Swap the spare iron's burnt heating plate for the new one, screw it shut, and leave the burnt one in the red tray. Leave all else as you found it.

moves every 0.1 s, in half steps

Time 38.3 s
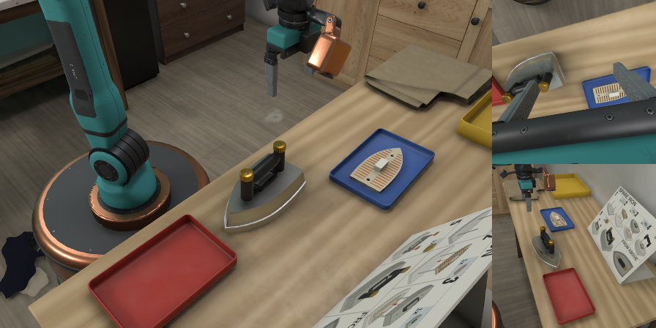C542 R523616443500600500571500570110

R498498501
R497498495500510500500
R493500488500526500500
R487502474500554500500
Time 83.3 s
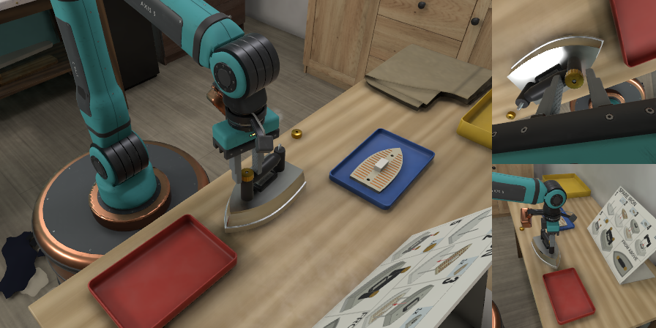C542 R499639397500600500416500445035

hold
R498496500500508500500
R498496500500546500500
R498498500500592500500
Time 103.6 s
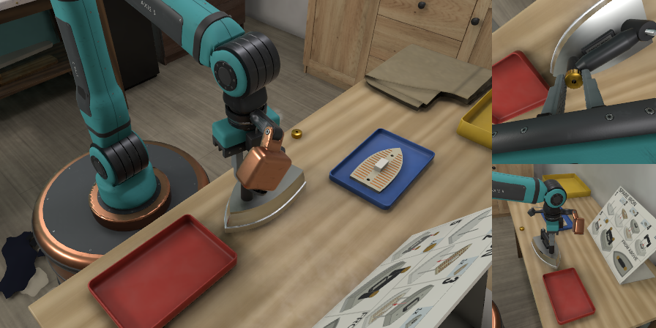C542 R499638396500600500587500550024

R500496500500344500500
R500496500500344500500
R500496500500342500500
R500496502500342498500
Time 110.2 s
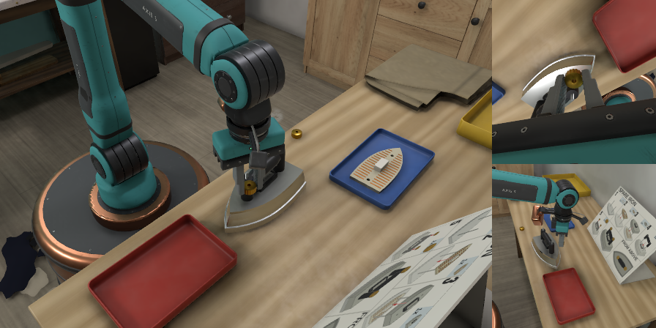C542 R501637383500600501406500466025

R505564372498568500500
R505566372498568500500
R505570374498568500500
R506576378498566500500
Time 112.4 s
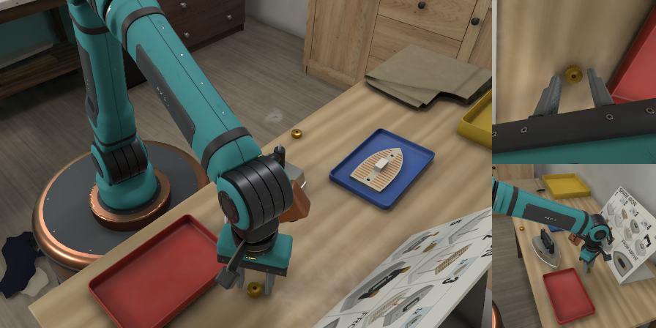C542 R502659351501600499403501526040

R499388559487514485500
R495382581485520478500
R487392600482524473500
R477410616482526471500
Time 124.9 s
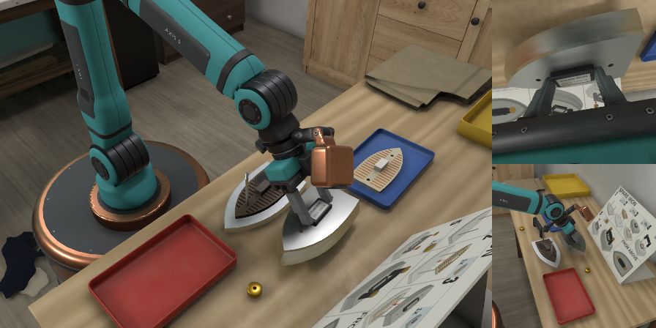C542 R533648382542584466563500578059

R498542501
hold
hold
hold
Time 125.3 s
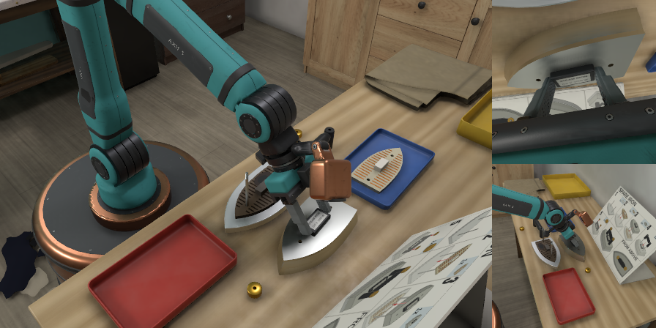C542 R533655381542584466563500578059

hold
R500500502500500500510
R500500502500500500509
hold
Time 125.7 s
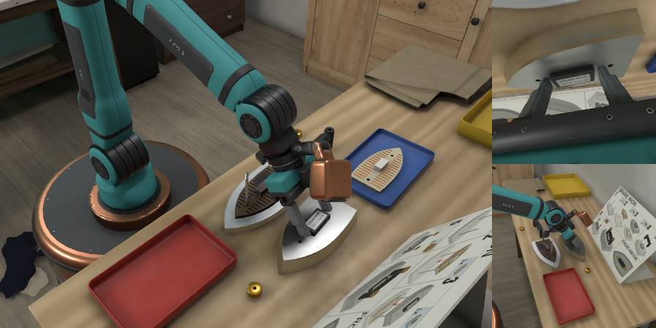C542 R533656382542584466563500578068

hold
R498494500
R498480500
R495460503
R484432515
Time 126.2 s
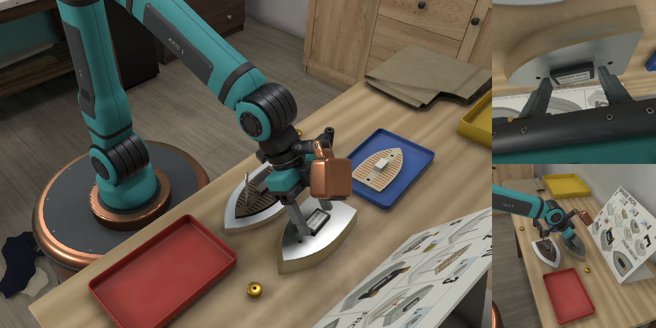C542 R533654381542584466563500578068

R468412532
R447412553
R425422573500500500484
R412436588
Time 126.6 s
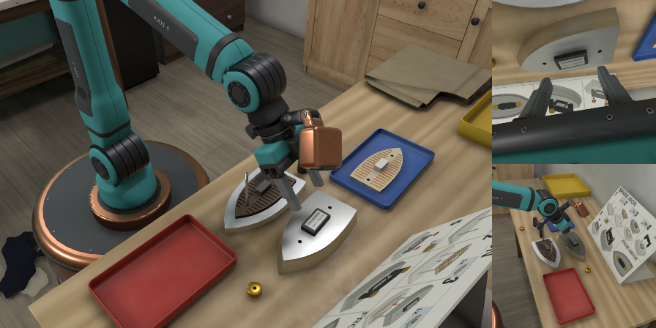C542 R527641388542584466563500578058

R404442593
R404448595
R407450591
R422458578
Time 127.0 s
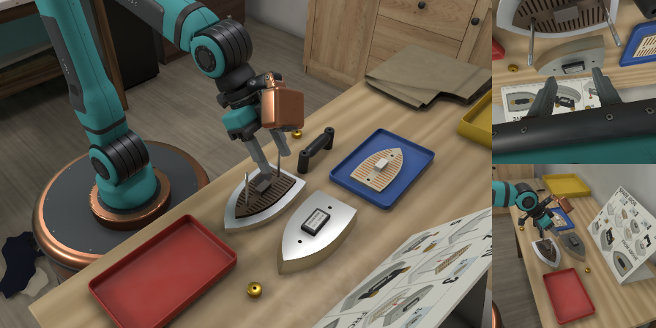C542 R512633402542584466563500578052

R439466560
R461480536
R479488518
hold
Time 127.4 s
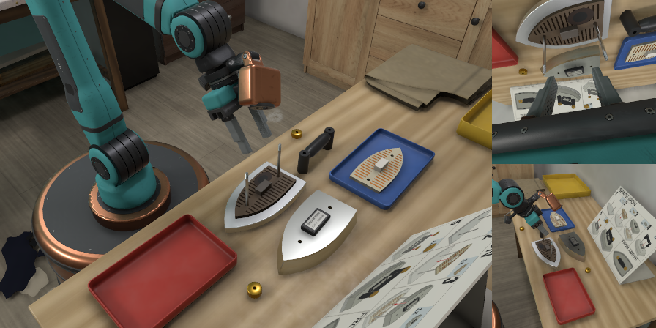C542 R505629409542584466563500578052

hold
hold
R500512502
R500532502
R499564504
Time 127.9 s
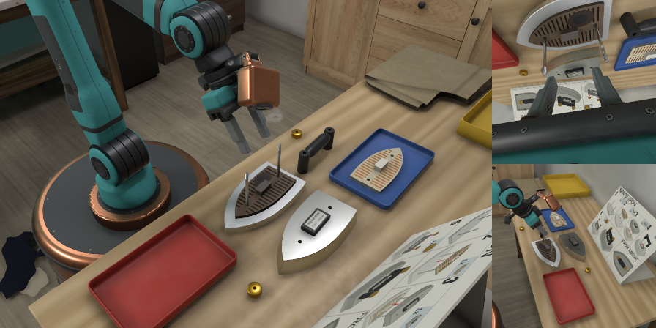C542 R504630409542584466563500578052

R499592504
R504608501
R509614496
R514598491
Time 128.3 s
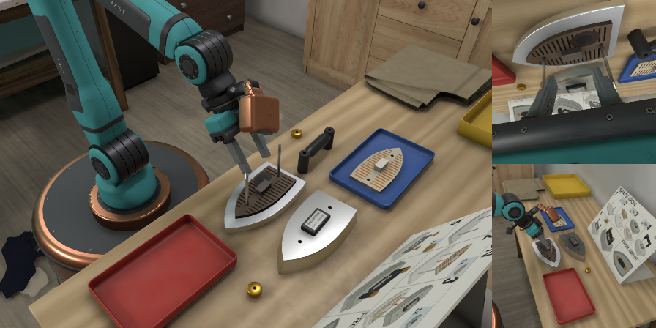C542 R505645409542584466563500578052

R518578486
R515552487
R513534489
R508518494
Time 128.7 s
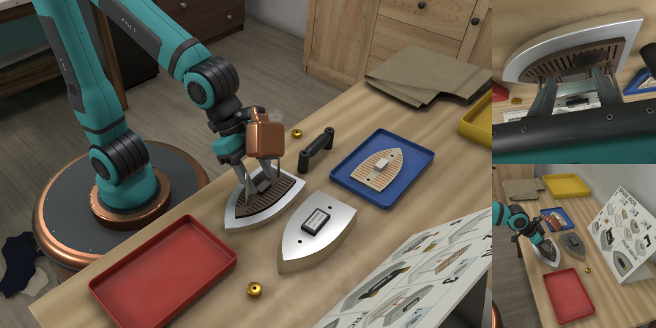C542 R508656407542584466563500578052

hold
hold
hold
R500498500500500498471
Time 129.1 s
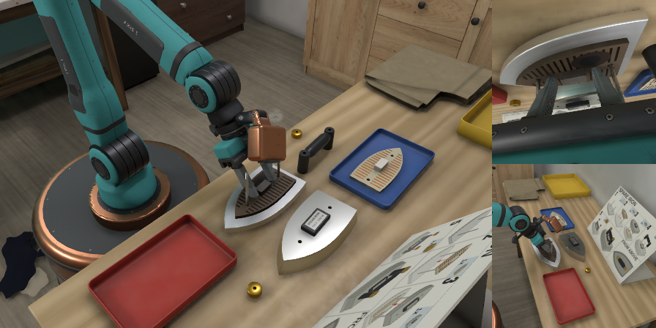C542 R508657407542584466563500578052

hold
hold
R498498501
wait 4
R500480502
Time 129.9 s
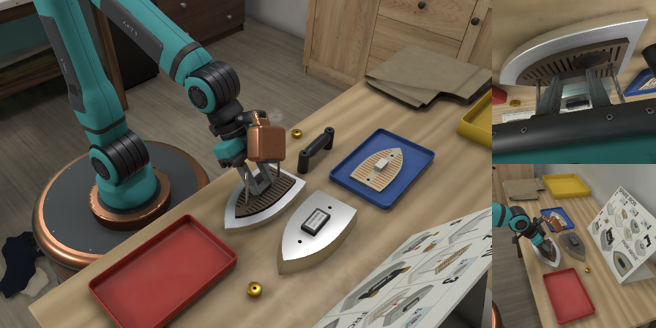C542 R508657407542584466563500578035

R500458502
R500430500
R498412501
R498400501
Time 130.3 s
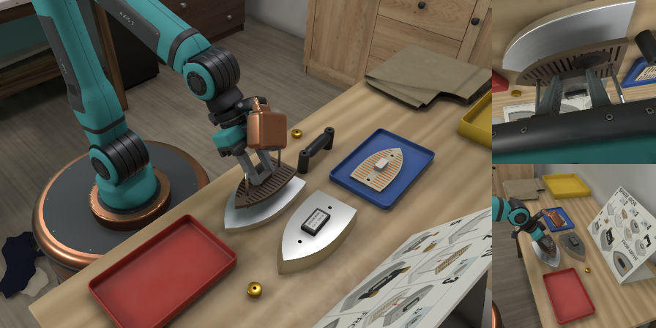C542 R508648407543584466563500578035

R498394501
R498394500
R497396497
R483406484500502500500
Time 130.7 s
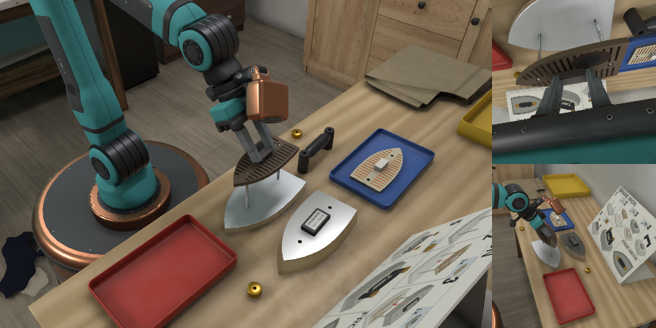C542 R508634407542584466563500578035

R465422465
R440454439500504500500
R419484415498506500500
R406504400498506500500
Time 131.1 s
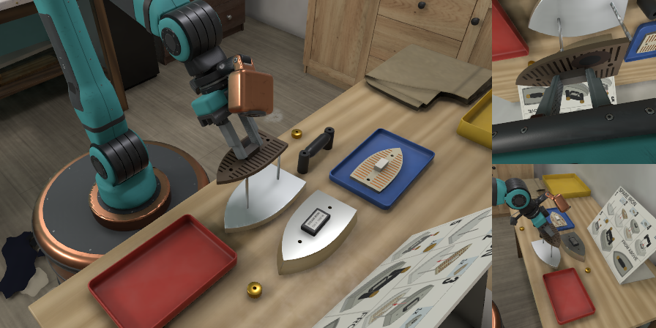C542 R500626397542584466564499577035

R399514394498506501500
R397522394498506501500
R399530394500508502500
R401542397500508500500
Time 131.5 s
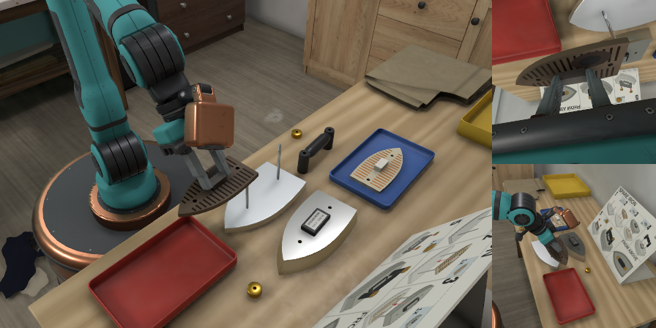C542 R487629383541584464566500575035

R404554400500508500500
R409572405498508501500
R415586415
R427602427498506501500
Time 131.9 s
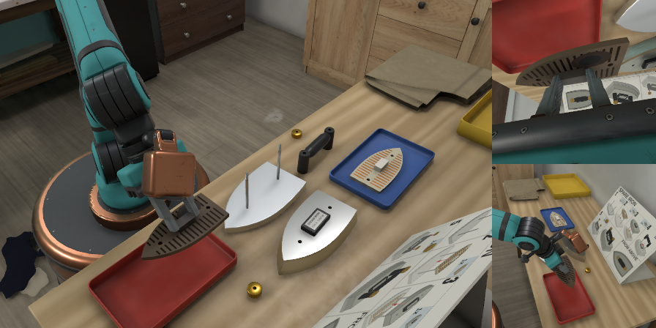C542 R471640366540584463569500572035

R440610441500506500500
R458604459
R474590478
R488566491
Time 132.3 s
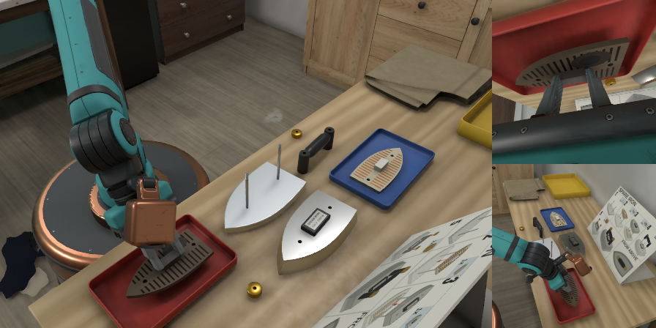C542 R465656360539584462571499571035

R494544499
R498524501
hold
hold
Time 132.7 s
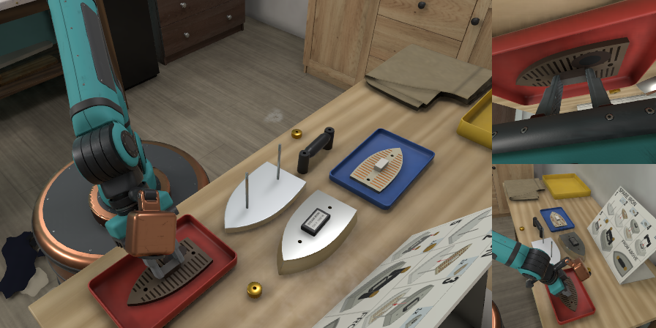C542 R465660359539584462571500571035

hold
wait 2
R500498502500500500517
hold
hold
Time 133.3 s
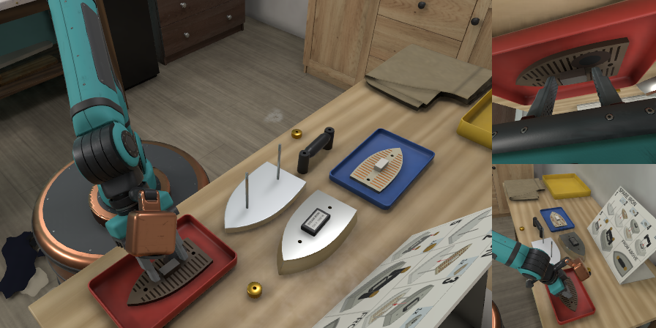C542 R465660359539584462571500571052

hold
R500486502
R500466502
R517446508496490507500
R545432519494472519500
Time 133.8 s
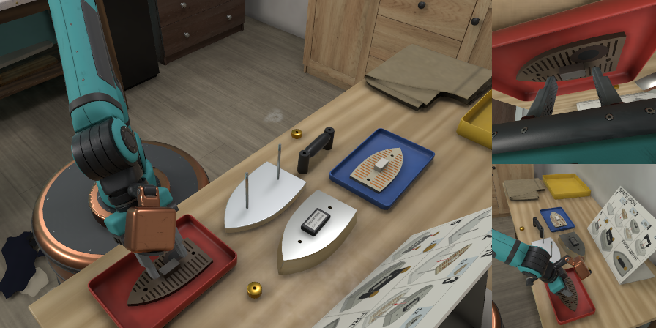C542 R465657359538584462570500571052

R579438533490450533500
R611456544490430545500
R629478553490416551500
R641492557492406553500
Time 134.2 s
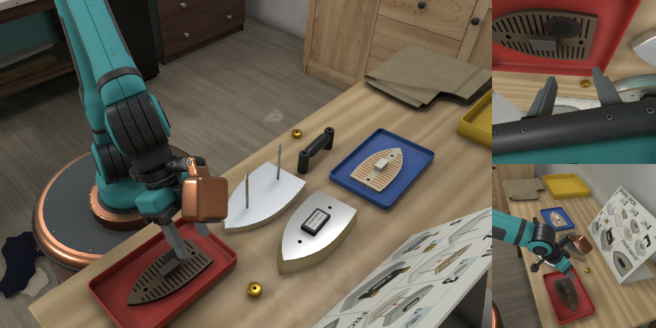C542 R479649365531589468544516588052

R645498558494402552500
R644498560497398549500
R646498561500396545500
R646498561503396542500
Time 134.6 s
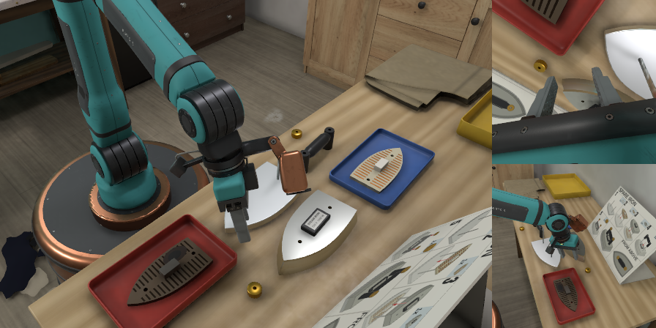C542 R501649374520596479488524596052

R646498561507394539500
R646498561510394535500
R646498561515392534500
R646496563517392531500
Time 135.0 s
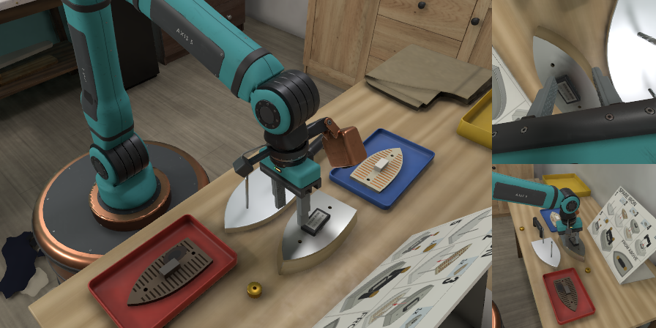C542 R523649382508599490435513575052

R644496568520390527500
R641496574525390524500
R637498581528390521500
R631498588531390517500
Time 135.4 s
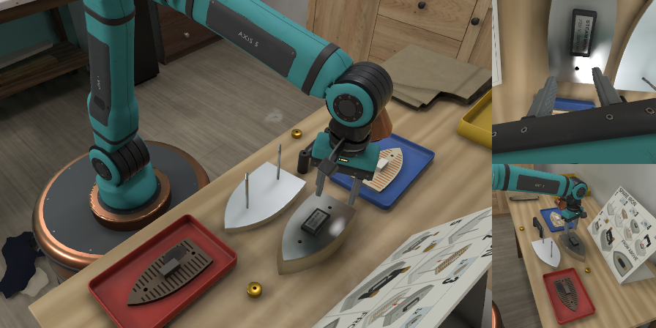C542 R545649393495600502404495527052

R625496597536392514500
R621496606539392511500
R616494611541394508500
R611496614544396504500
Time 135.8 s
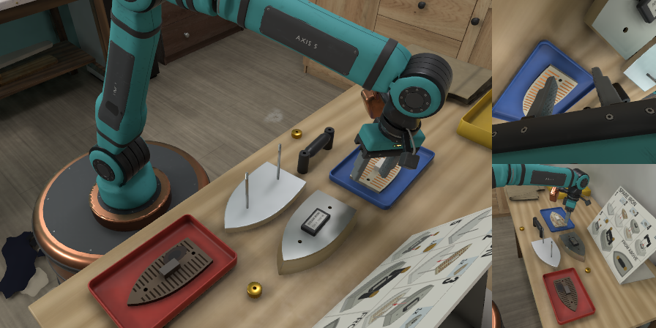C542 R561648406485598512404488476052

R599494605543406502500
R580496588537422500500
R555496562527446500500
R530496538516468500500
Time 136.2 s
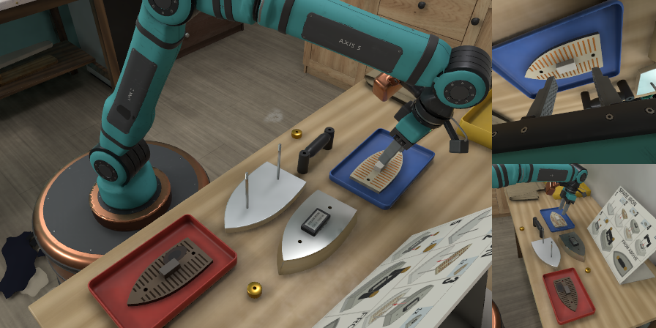C542 R577648422474594523429497430052

hold
hold
hold
hold
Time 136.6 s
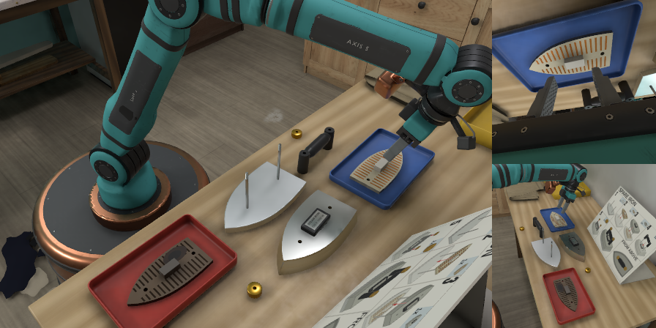C542 R579648425472593525433500426052

hold
hold
hold
R497496497
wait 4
